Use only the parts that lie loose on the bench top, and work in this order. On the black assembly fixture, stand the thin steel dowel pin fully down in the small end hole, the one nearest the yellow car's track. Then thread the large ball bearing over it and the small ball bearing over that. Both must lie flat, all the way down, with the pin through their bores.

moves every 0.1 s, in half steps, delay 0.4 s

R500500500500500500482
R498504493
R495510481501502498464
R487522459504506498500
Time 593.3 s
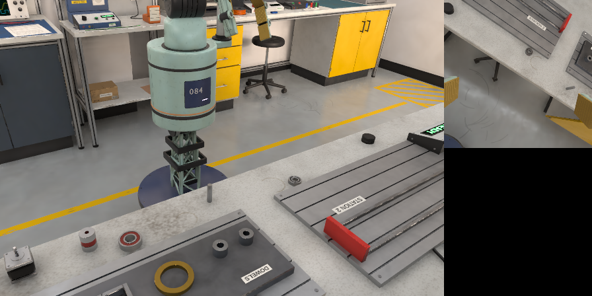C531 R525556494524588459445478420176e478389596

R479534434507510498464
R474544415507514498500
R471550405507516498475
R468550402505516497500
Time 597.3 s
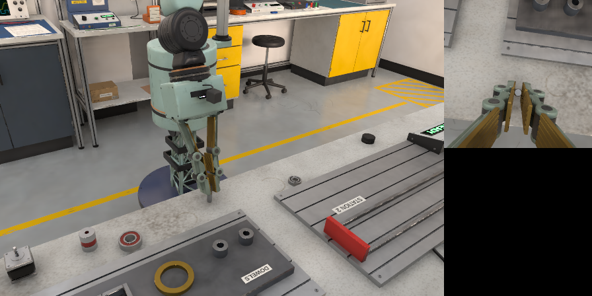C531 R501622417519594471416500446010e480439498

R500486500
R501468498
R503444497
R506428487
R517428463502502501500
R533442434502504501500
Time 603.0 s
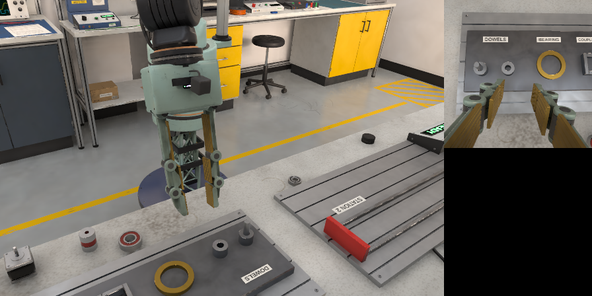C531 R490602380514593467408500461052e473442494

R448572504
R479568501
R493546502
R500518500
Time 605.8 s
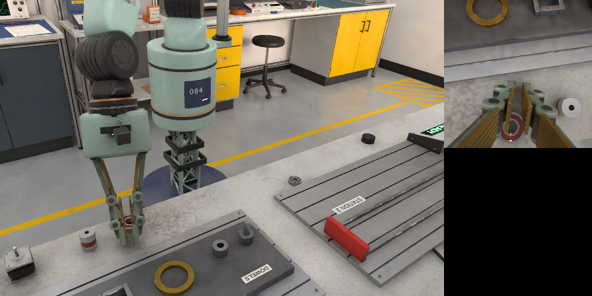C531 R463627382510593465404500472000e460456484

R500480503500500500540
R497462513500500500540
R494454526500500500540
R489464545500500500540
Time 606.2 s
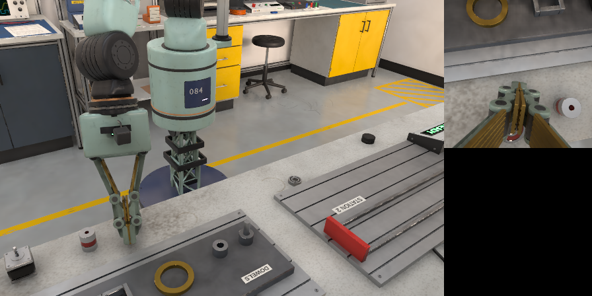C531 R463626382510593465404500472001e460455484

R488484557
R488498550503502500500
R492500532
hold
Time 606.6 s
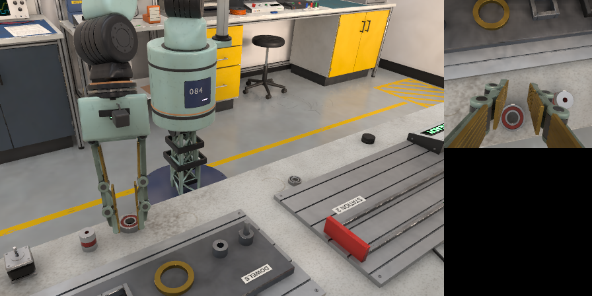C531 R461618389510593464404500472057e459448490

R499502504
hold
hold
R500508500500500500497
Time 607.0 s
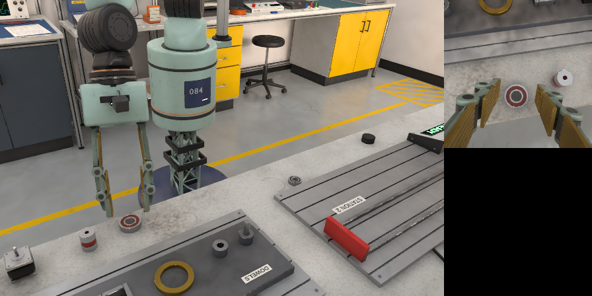C531 R460618394510593465404500473060e458444494

R500518500
R500532500
R500540500
R500536500
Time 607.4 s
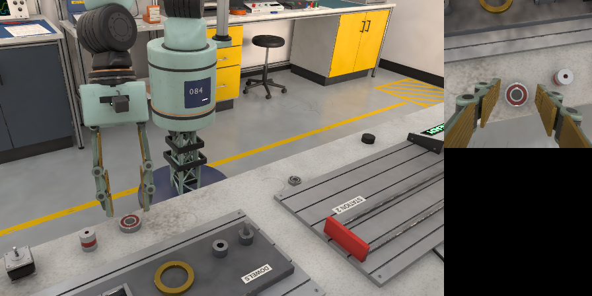C531 R460619395510593465404500473060e458444493

R500524500
R500510500
hold
hold
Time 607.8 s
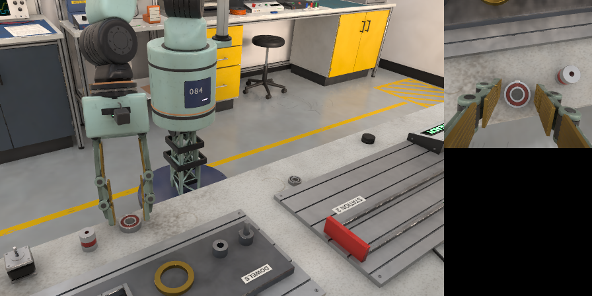C531 R460626394510593465404500473057e458449489

R500498500500500500460
R500500500500500500460
R500500500500500500460
hold
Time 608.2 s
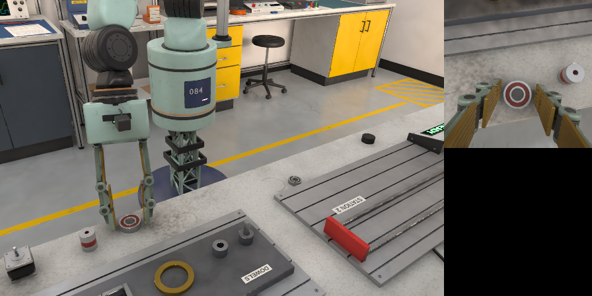C531 R460627394510593465404500473057e458450489

R500500500500500500460
R500500500500500500490
R500500500500500500490
R500500500500500500490
hold
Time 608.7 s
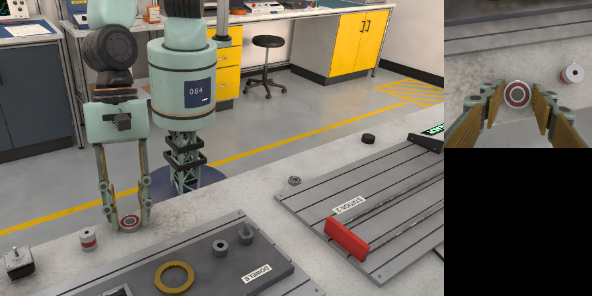C531 R460627394510593465404500473046e458450489

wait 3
R500488500
R500472500
R500442500
R503420500
R520406498
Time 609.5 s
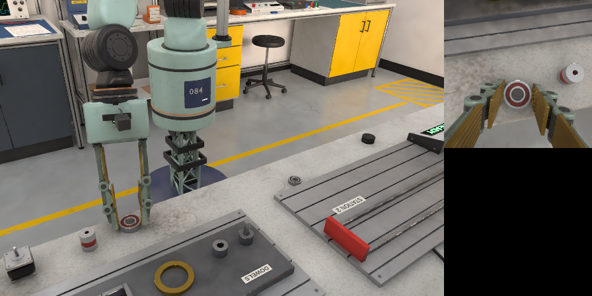C531 R460626394510593465404500473046e458449489

R540410489
R572438481502496501500
R594466476500492500500
R608490471498490499500
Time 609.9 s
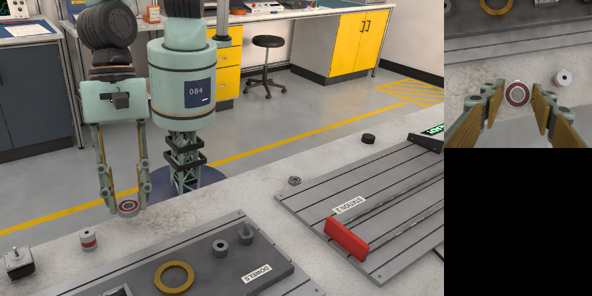C531 R461611394510593465404500473046e459440497

R608496471498490499500
R609498470498492499500
R609500473500492497500
R609500473498492496500
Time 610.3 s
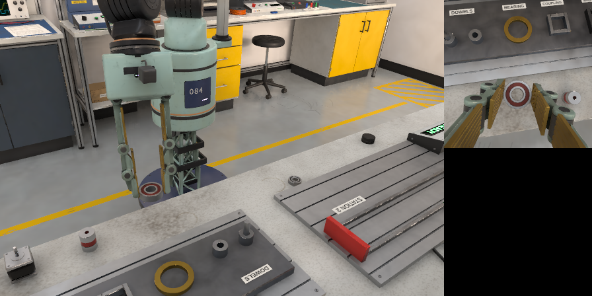C531 R482602389511593466405499468046e470437499

R608498471497492497500
R601502474498492499500
R587502478498492499500
R557508484
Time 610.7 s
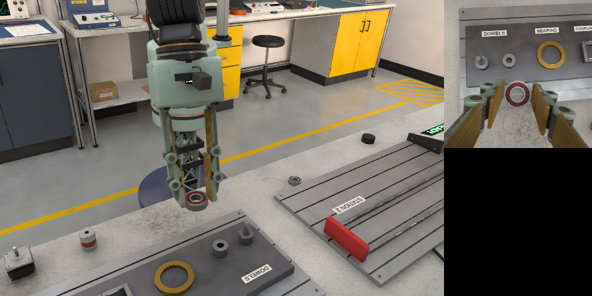C531 R504602383513594467407500463046e482441496

R529516493
R507514498
hold
R499498502
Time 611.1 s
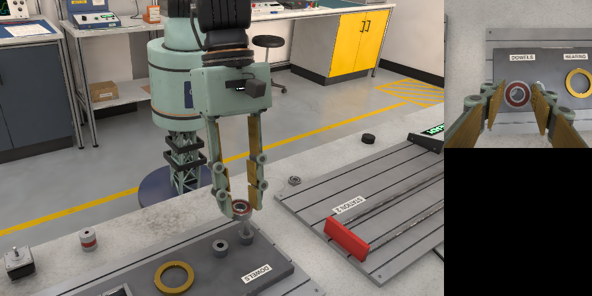C531 R520604378513594468409499459046e492446493

hold
R500502500
R498506499
R500514500
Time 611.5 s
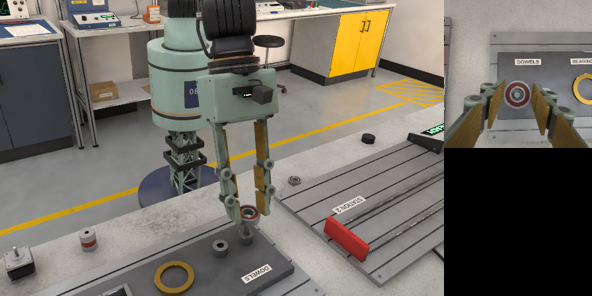C531 R521605378515593467409500459046e492447493

R500522500
R500524500
R500526500
R499528502
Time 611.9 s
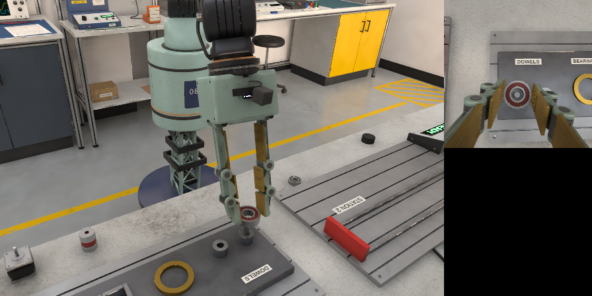C531 R521606378515593467409500459046e493448492

R499524502
R500516500
R500508500
R500506500500500500515
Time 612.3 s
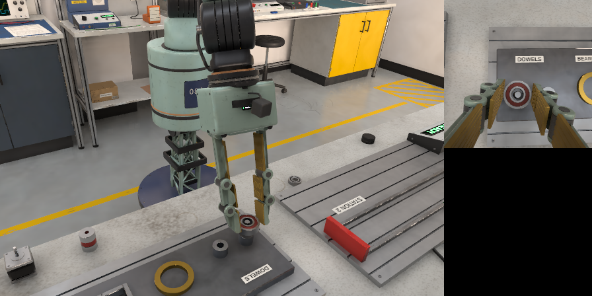C531 R521613378515593467409500459046e493451490

hold
hold
R500502500
hold
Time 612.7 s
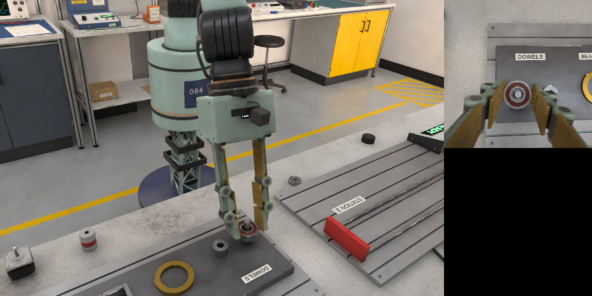C531 R521615378515593467409500459046e493452488

hold
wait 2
R500488500
R502474501
R505452509
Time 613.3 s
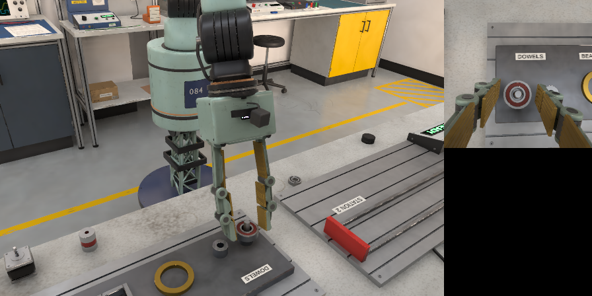C531 R521615378515593467409500459061e493452488

R512438523500500500497
R528448551502498501500
R545472575503494503495
R555492588504492501500
R554498592504494501500
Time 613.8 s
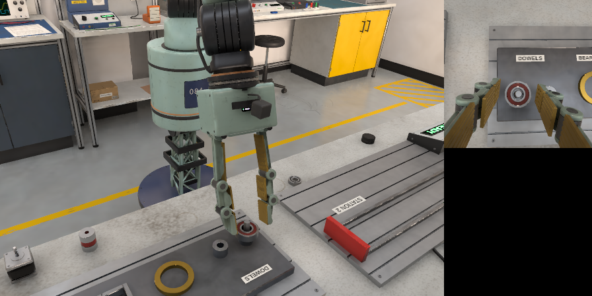C531 R522606381515593467409500459061e493446493

R554500592506494502500
R555504594506494502496
R555502591507492501500
R554500592507492501497
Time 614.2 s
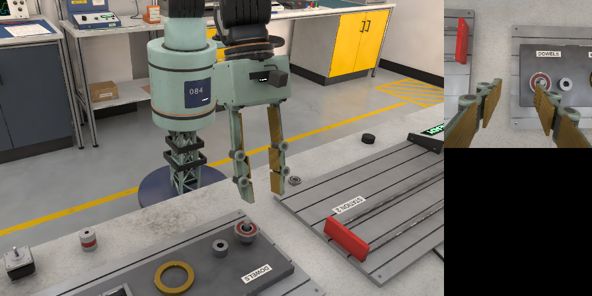C531 R532602397515593468410499455056e499437503

R554502590507494501500
R554504592506494502500
R552520586506492502500
R547538576507492501500
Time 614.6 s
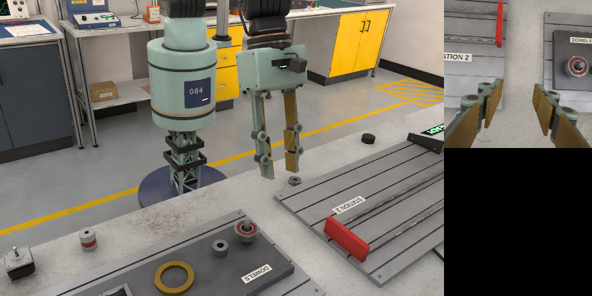C531 R543602417515594471413499451049e506431512

R531560554
R517570529504498501497
R507558511503500500500
R502538504
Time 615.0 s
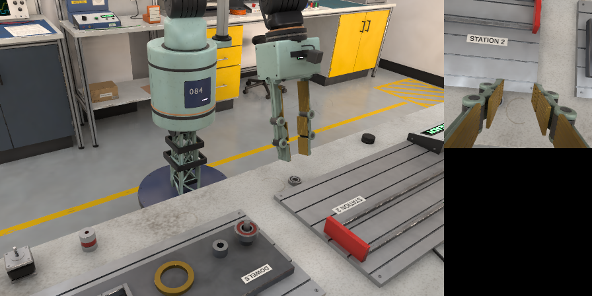C531 R553605433515595473415499448049e514428518

R499514502
hold
hold
hold
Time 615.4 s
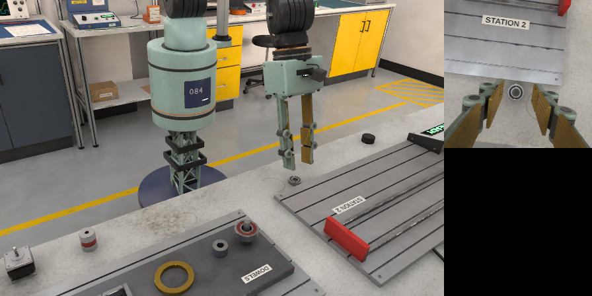C531 R556617439515596475415499447046e518434513

hold
hold
R500508500
R503518500
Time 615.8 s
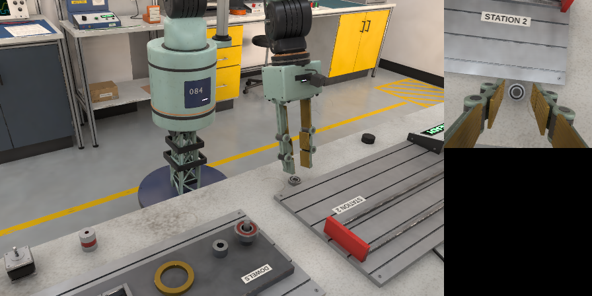C531 R556618439516596475415500447046e518435513

R503532500
R500538500
R500534500
R500524500
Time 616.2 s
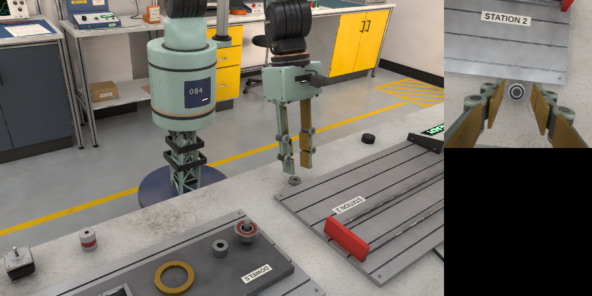C531 R556620439515596475415500447046e519436511

hold
R500504500
R500500500
R500500500500500500460
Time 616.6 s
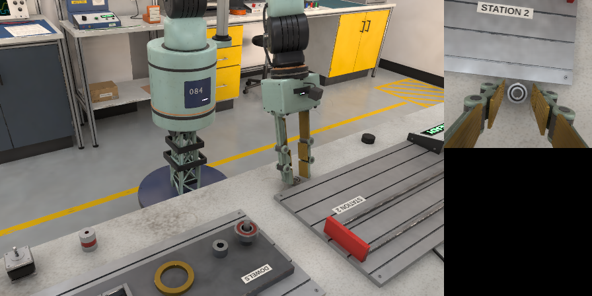C531 R556627439515596475415500447046e521440508

R500500500500500500460
R500500500500500500460
R500500500500500500465
hold
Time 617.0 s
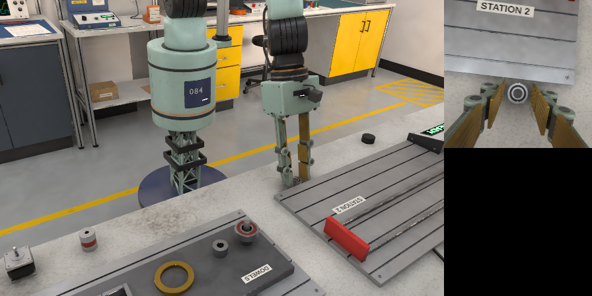C531 R556627439516596475415500447041e521441507

hold
hold
hold
R500488500
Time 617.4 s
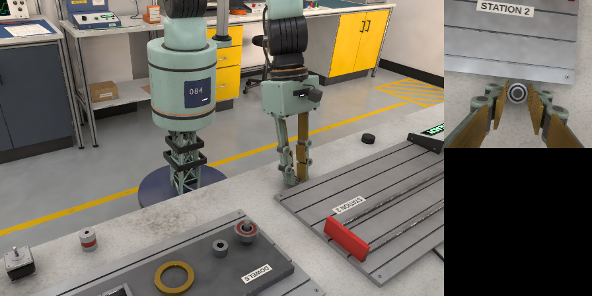C531 R556627439516596475415500447033e521441507

R500474500
R499448502
R498426499
R492410488
R483410471
R467434442
R453460421
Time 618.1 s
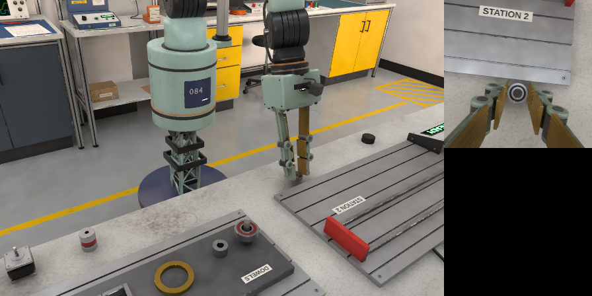C531 R556617439516595475415500447033e518434513

R449486407500502500500
R447496406
R445500406
R445502406
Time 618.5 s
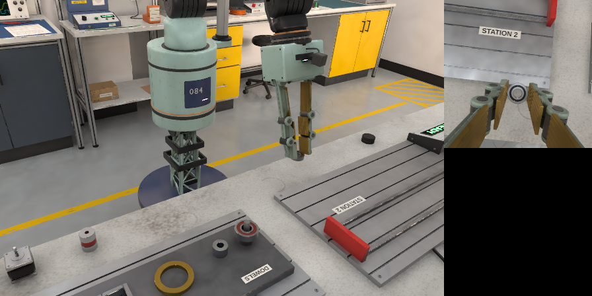C531 R551603431515596476415500447033e510429516

R446500408496504499500
R446502408
R445500406
R446500408496502502500
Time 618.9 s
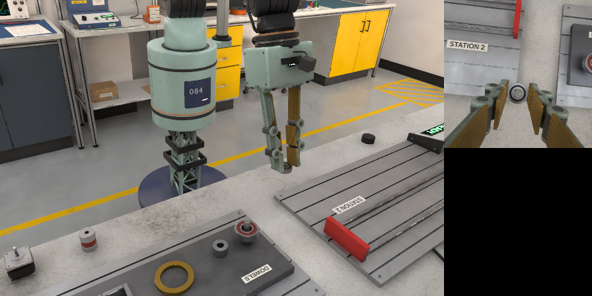C531 R540602411515596477415501448033e502435506

R450502416
R457506429
R474512453494502501500
R489518476
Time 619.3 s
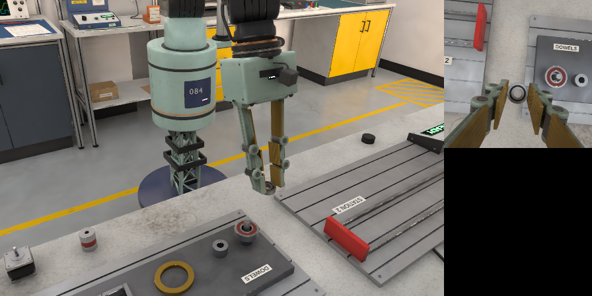C531 R527602389515596477414501449033e495444496

R497514495
hold
hold
R500500500
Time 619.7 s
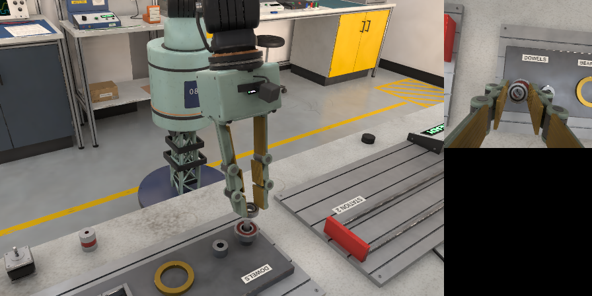C531 R521604379515596476414501450033e492450490

hold
hold
R500504500
R500510500
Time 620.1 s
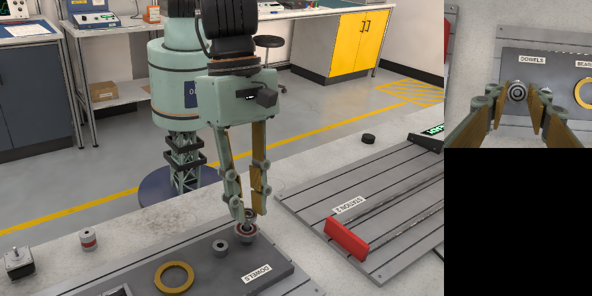C531 R520605379514596474413500450033e492450490

R500514500
R500512500
R500514500
R500516500
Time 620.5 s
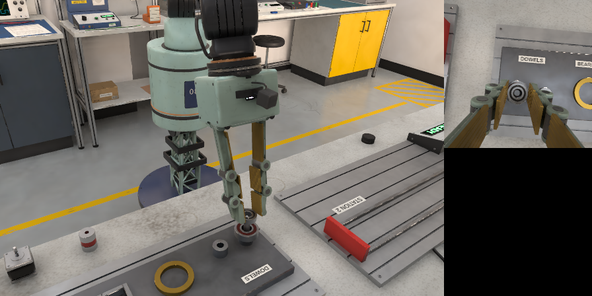C531 R520606378514596475413500450033e492450490

R500518500
R500514500
R500510500
R500506500500500500516
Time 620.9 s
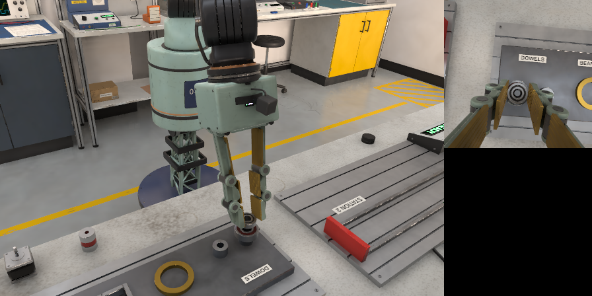C531 R520609378514596475413500450033e492452489

hold
hold
hold
hold
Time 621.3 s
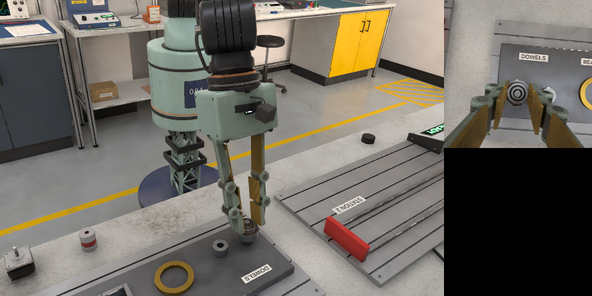C531 R520611378514596475413500450033e493453488

hold
hold
hold
R500488500500500500503
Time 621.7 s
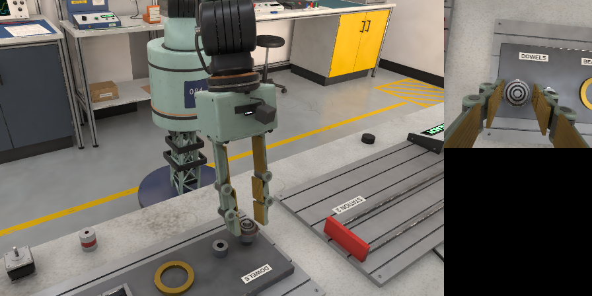C531 R520612378514596475413500450050e493453488

R499474502500500500512
R498448506
R494428511500500500520
R486412524
R477410538501500498525
R475418544503500500500
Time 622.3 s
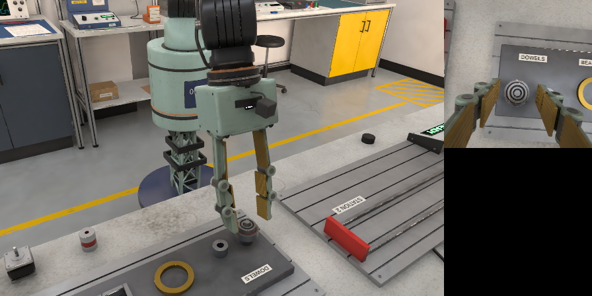C531 R520606379514596474413500450062e492450490

R477430541503500500509
R483452530
R489470520
R495488509
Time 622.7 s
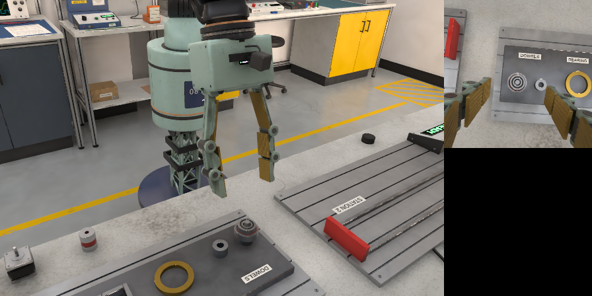C531 R516588386515595474413500450095e488437501

hold
R498500499502500501500
hold
hold
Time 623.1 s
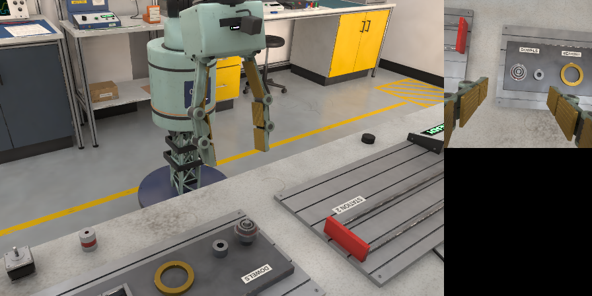C531 R514580390515595474413500450100e486431507

hold
hold
hold
hold
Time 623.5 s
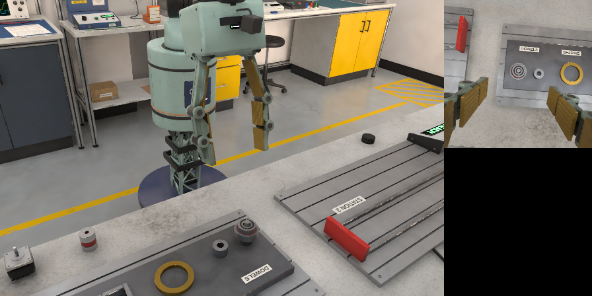C531 R513580390515596475413500450100e486431507

hold
hold
hold
hold
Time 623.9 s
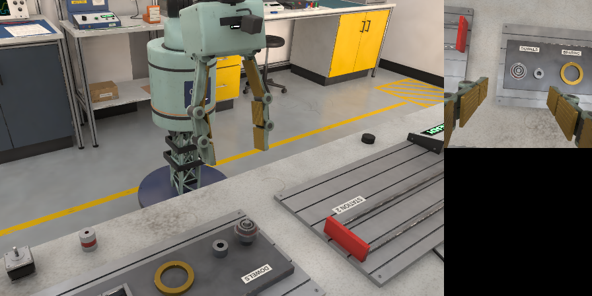C531 R514580390515596475413500450100e487431507

hold
hold
hold
hold
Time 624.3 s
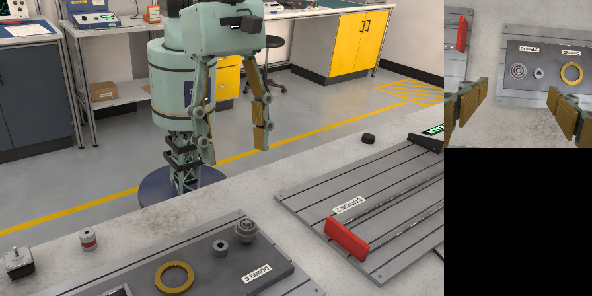C531 R514580390515596475413500450100e487431507

done
